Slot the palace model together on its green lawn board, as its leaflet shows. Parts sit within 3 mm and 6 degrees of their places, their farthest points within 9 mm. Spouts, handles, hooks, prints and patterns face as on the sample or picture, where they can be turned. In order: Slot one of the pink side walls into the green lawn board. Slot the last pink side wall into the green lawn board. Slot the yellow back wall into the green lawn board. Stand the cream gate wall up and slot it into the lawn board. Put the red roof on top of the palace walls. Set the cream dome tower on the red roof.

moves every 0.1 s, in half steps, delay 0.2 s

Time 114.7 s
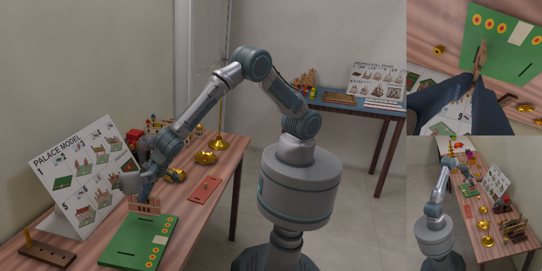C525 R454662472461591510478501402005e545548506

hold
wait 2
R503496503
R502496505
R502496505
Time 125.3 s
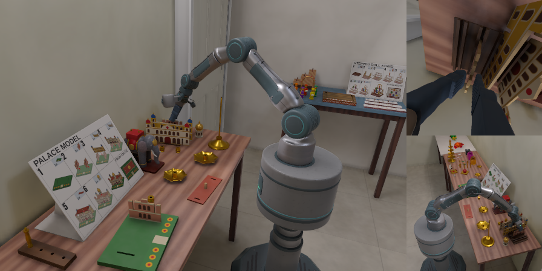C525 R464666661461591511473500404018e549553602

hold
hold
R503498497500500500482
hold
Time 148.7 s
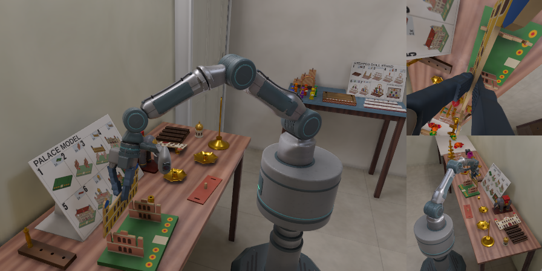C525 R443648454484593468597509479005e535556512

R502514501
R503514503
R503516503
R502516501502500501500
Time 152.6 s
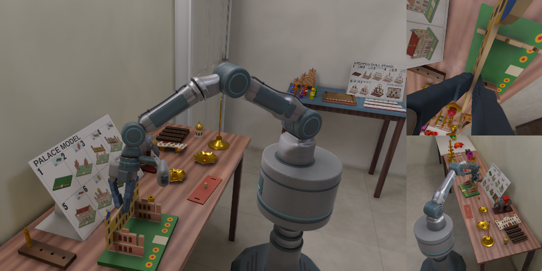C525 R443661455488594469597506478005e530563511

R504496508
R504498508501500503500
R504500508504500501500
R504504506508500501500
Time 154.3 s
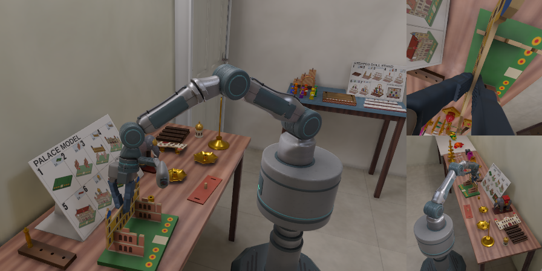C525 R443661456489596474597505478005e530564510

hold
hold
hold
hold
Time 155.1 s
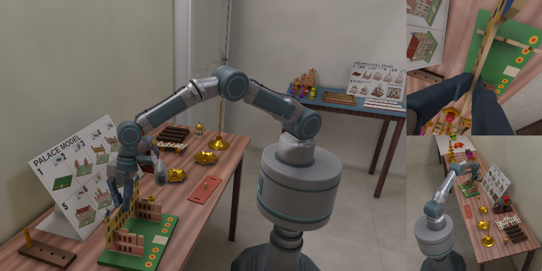C525 R442660455492597475597502478005e530565510

R503502499511500498500
R503502499509500499500
R503502499
hold
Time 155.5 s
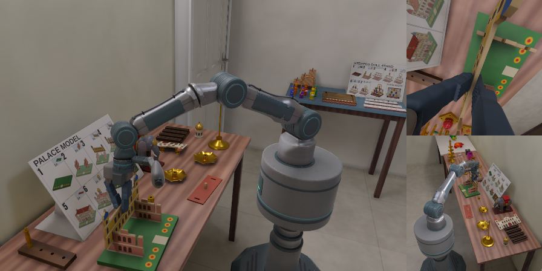C525 R442660455495598483597501477005e528571506

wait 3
R503498503
R504496506500500500500
R504494508
R505494508
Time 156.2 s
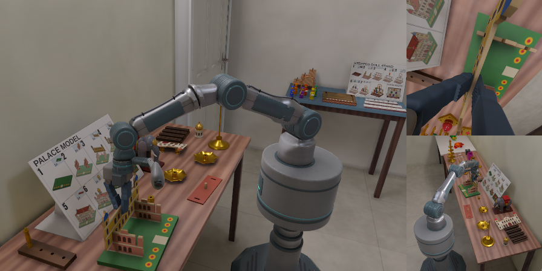C525 R442660454495599483597501477005e528571506

R504490506
R505486504
R503482503
R501482503
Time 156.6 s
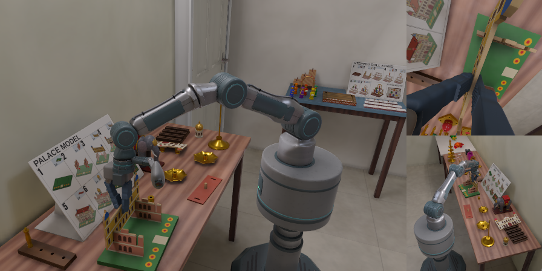C525 R442660455495598483597501477005e528570507

R501486503
hold
hold
hold
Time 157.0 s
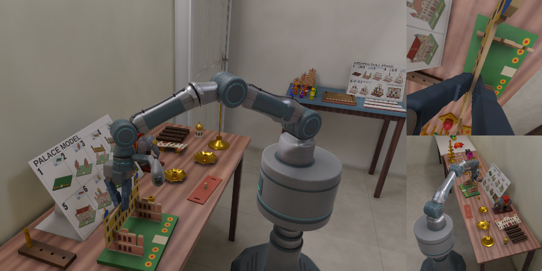C525 R442658455495599483597501477005e528570507

hold
R504496501
R504500501502500501500
R504504501503500499500
R503508503
R503512503505500498500
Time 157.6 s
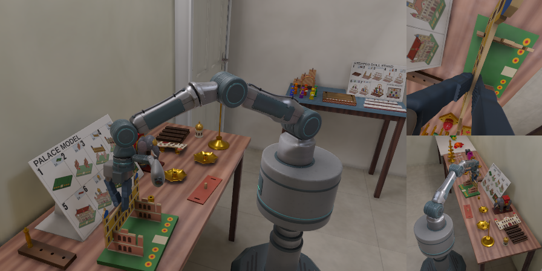C525 R442658455495599484597501477005e528570507

R504516501
R504516499
R504516501
R504514501
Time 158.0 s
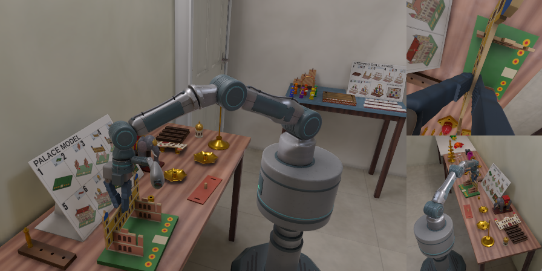C525 R442660455496599486597501477005e528572506

hold
hold
hold
hold
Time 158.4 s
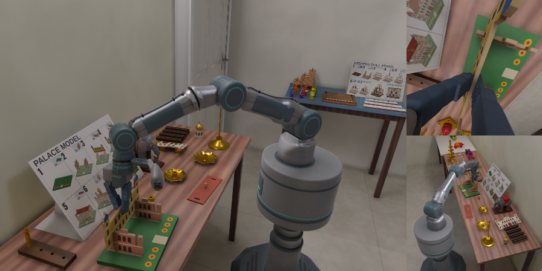C525 R442662455496599486597501477005e527573505

hold
hold
R504506501500500500500
R504514501
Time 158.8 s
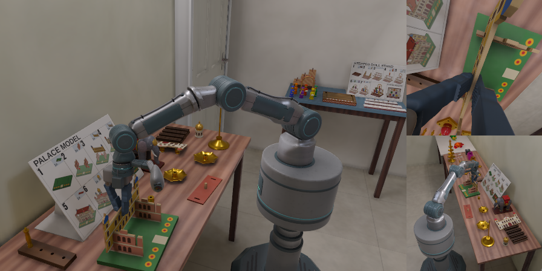C525 R442662455496599485597501477005e527573506

R503524499
R502530501498500499500
R504528501
R504524501
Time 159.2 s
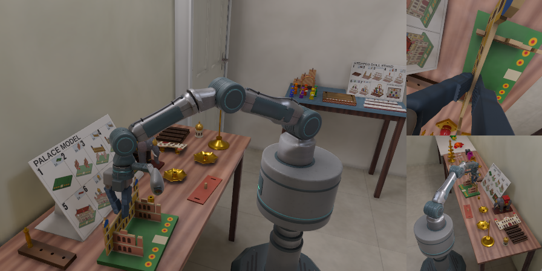C525 R442666455496599485597501477005e527574505

R504524499
R505524498501500498500
R504518499
hold
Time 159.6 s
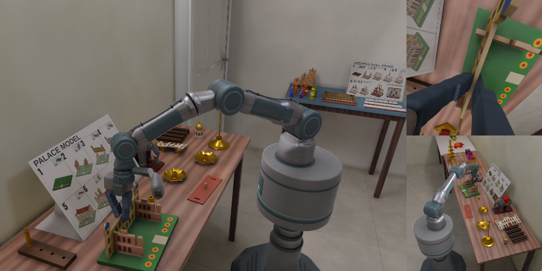C525 R442670455496599485597501477005e526576505

hold
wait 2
R504506499500500500500
R504498501500500500512
R502496501
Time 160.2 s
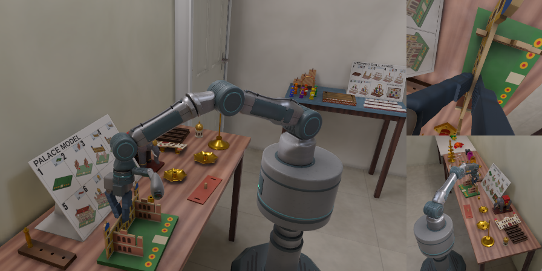C525 R442670455496599485597500477005e526577505

hold
hold
hold
hold
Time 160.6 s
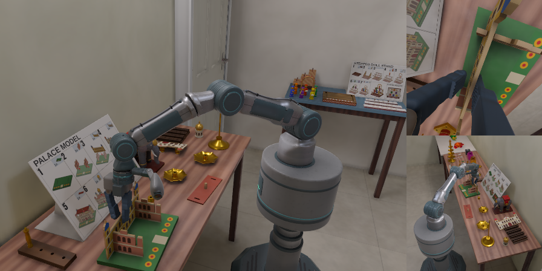C525 R442670455496599485597500477018e526577505

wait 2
R506466502
R509432503499502502500
R514404509499506502500
R517398519500512500520
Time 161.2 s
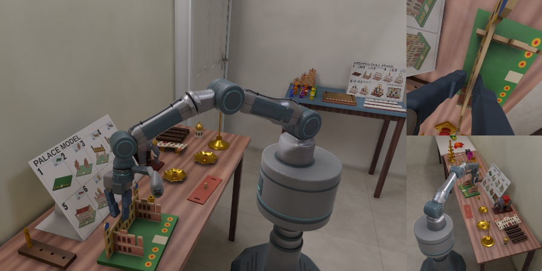C525 R442666455496599485597500477018e526575505

R522408538500524500500
R530428552498534499500
R536450560498538499500
R536468560499538497500
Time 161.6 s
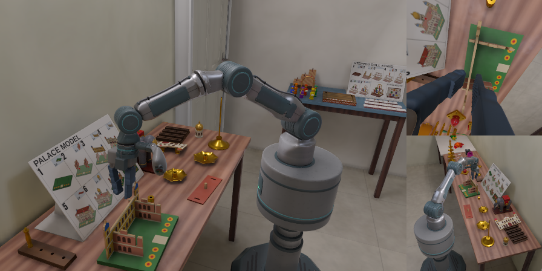C525 R446647460493599485594501465028e532561509

R536482560501540498500
R536490560500540500500
R537494561500538500500
R535498562498538499500
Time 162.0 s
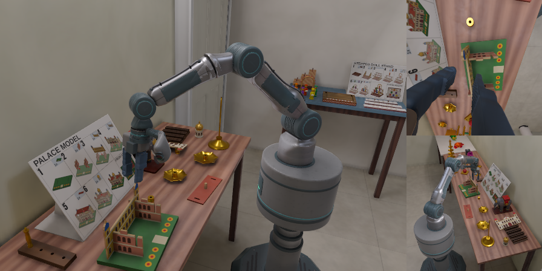C525 R454641474489598486577500436038e543544518

R535502562498540499500
R535506562500540500500
R535506562500538500500
R533508561500538500500
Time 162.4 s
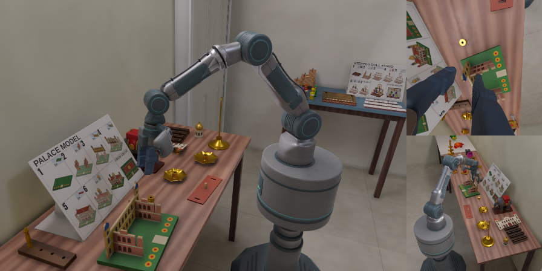C525 R460642486486598488559499419038e548538523

R533508561500538500500
R530508562499540502500
R529508562499540502500
R528508563500538500500
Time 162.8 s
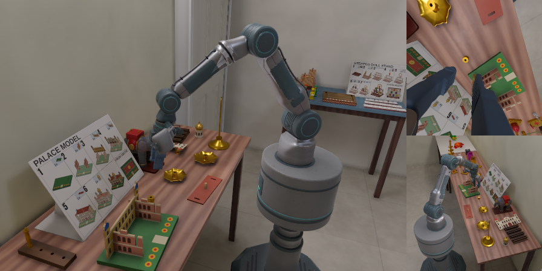C525 R467644500482598493530498405038e555531530

R525508565500538500500
R523508564499540502500
R522508563499540502500
R521508565500538500500
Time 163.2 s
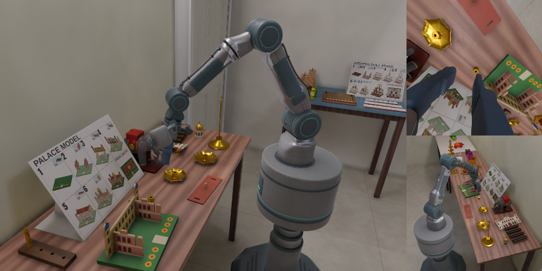C525 R471646512481598496505497400038e558528533

R518508566502538501500
R516510566501538503500
R515510565501538503500
R514508567500540500500
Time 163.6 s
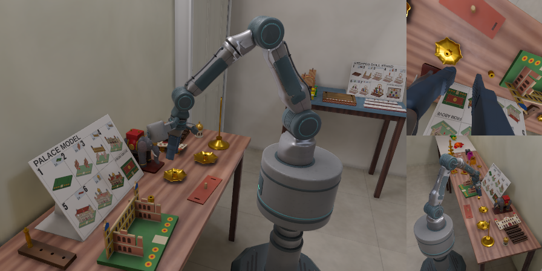C525 R475649525480598502476497403038e561526537

R512508566500540500500
R509508567501540503500
R509510567501538503500
R507508569502538501500
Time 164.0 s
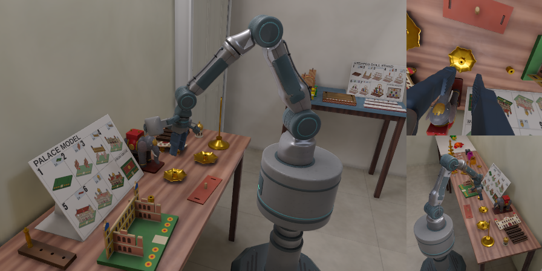C525 R477651539480598507449496414038e561525541

R504508570502540501500
R502508569501540503500
R502510569501538503500
R500510568502538501500
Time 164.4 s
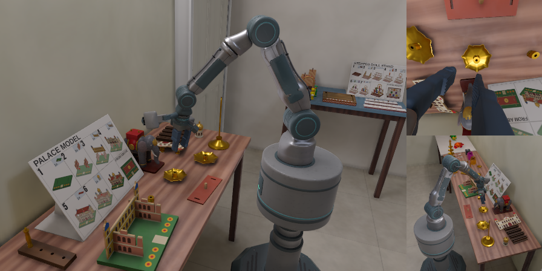C525 R478654553482598513427495432038e560526546

R499510568504538501500
R499510568504540501500
R499510568502540501500
R498510570501538503500
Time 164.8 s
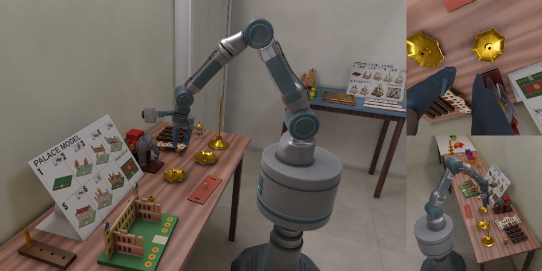C525 R478656568486597518411495455038e557528551

R500512570503538503500
R499512568504538501500
R499514568502540501500
R499516568502540501500
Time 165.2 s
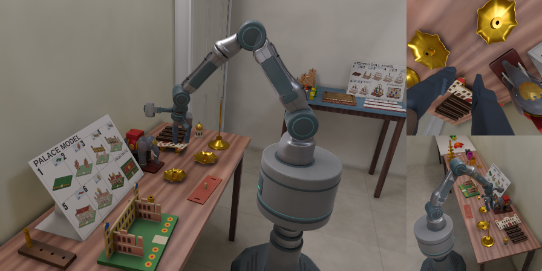C525 R477659582490597522402494483038e552531556

R499520566502538501500
R500520558504532501500
R501514537504520501500
hold
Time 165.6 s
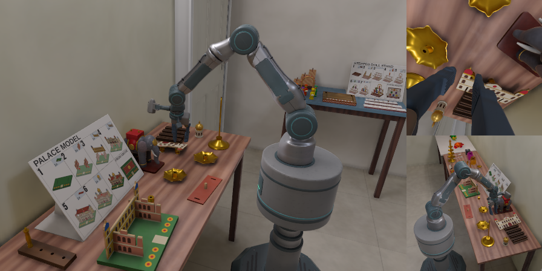C525 R476664596497597524401494511038e547536563

hold
hold
hold
hold
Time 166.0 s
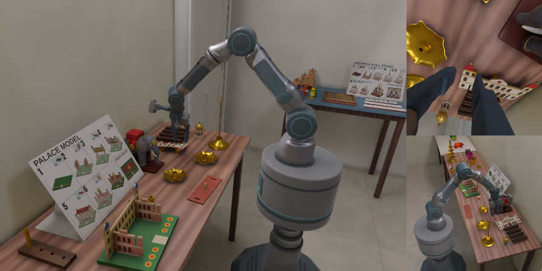C525 R476665600498597525402494517038e545538565

R501498498
R499498496
hold
hold
hold
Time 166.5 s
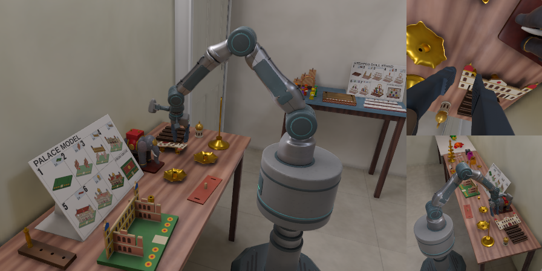C525 R476665599498597525402493517038e545538565

R502506507500504500500
R502512511500506500500
R501510509500506500500
hold
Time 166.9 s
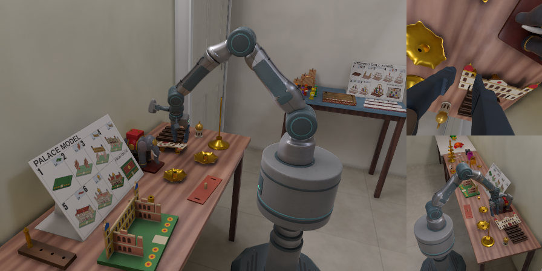C525 R476667600499597525402494519038e544539565

hold
hold
R502520505
R503542510
R503556514
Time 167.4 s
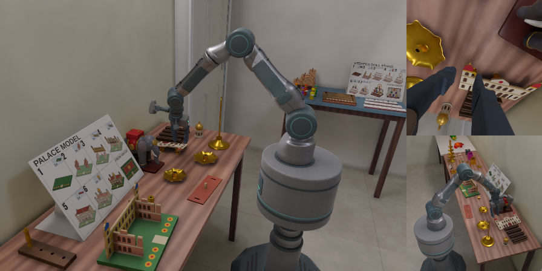C525 R476667601499597525402494520038e544540566

R505554515
R507540511
R507522505
R504508499
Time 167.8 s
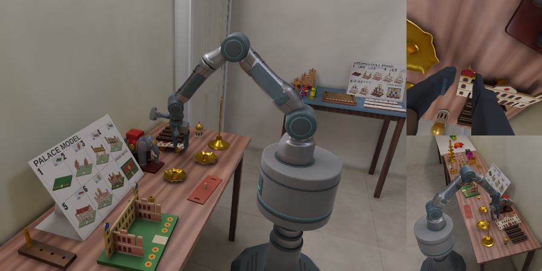C525 R476678603499597525402494520038e539545568

R503500499
hold
R502496501500498500462
hold
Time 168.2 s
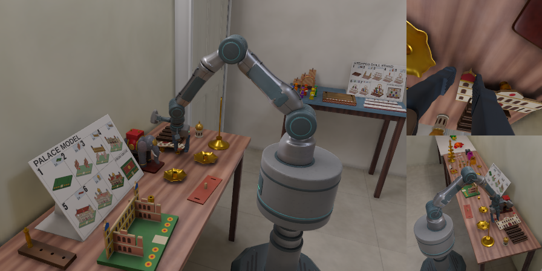C525 R477681604499597525402494520038e537547569

hold
R501498498
hold
hold
hold
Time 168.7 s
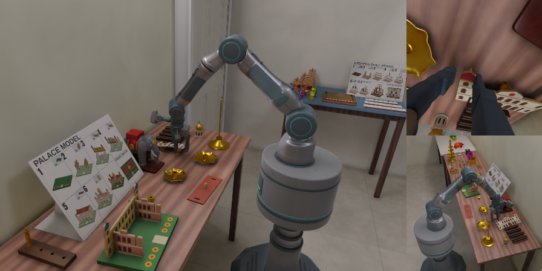C525 R477681604499597525402494519038e537547569

hold
hold
hold
R503478499
R503458499497500501500
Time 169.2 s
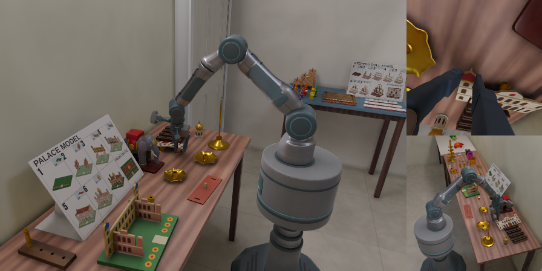C525 R477681604499597525402494519026e537547569

R502436505492502504500
R507428511484502503500
R508432520475502506500
R508446524468502507500
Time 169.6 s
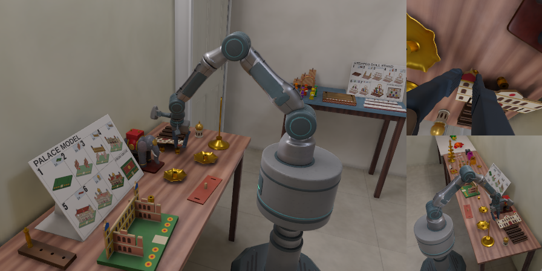C525 R477674604498597523402493520026e541543569

R509456527463502508500
R509462527462502510500
R510466525462502510500
R510470525462500510500
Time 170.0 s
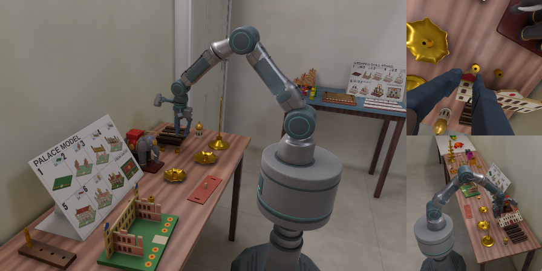C525 R479662609495600501403495523026e549538576

R508472524462500510500
R508474524464502510500
R508474524464502510500
R510476525462502510500
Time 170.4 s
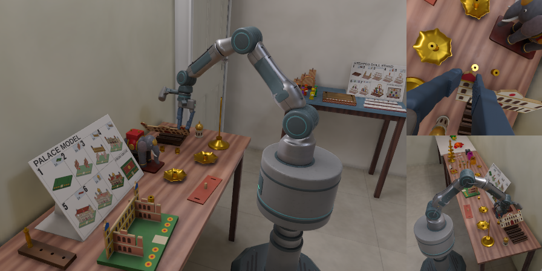C525 R480656615488596474403495524026e552540587

R509476527462502510500
R509476527464502510500
R510476525464502510500
R510478525464502510500
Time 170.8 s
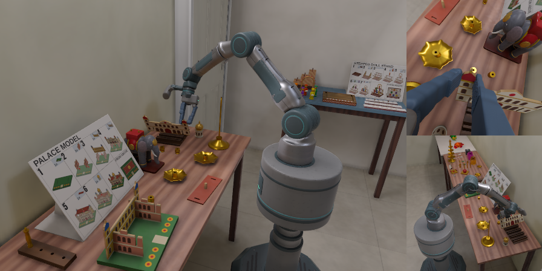C525 R482651621482584449404496527026e554547599

R509482527464502510500
R509484527464502510500
R510492525464502510500
R509502522466502511500
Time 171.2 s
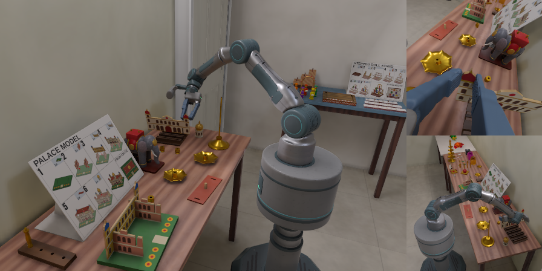C525 R484647627476567430404496529026e554557610

R507512515478502509500
R504514506490502505500
R503508497
R501502496500500500500
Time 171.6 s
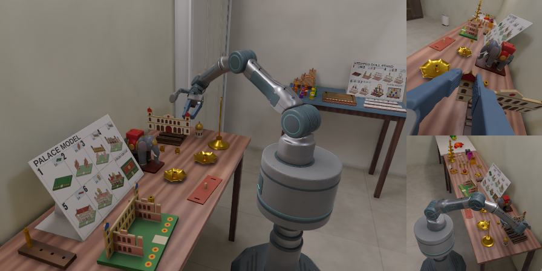C525 R485648632471548417405497531026e554570620

hold
hold
hold
hold
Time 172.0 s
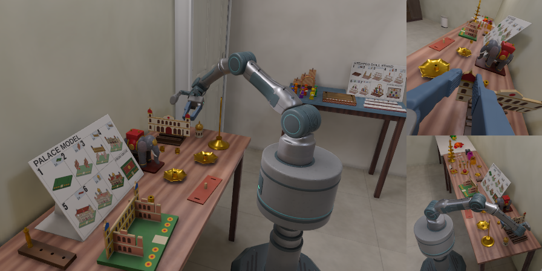C525 R485649632471547417405497532026e554572621

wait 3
R501496496
hold
hold
R503496497
hold
R501498496
R500508494
R499518491500500500500
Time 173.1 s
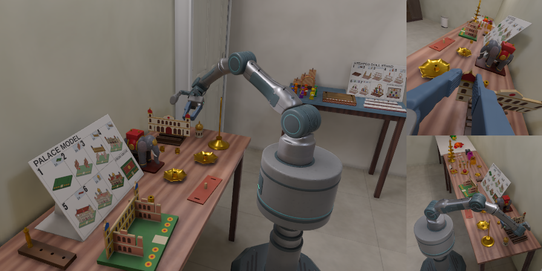C525 R485649632471547417405497532026e554571621

R499520491
R498516493
R500508494
hold
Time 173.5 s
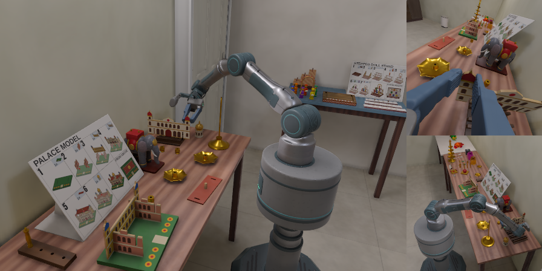C525 R485653631471546416405497531026e553573621

hold
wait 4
R501500498500502500500
R501504498
R501506498
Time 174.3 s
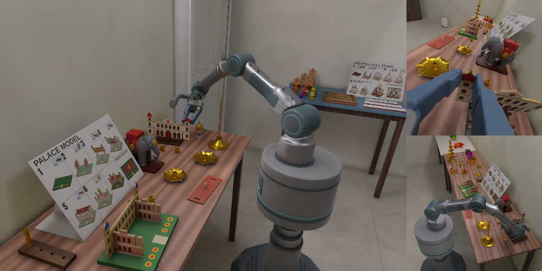C525 R484654631471547416405497532026e553573621

R501508498
R501508498
R501506496
R501506496503500499500
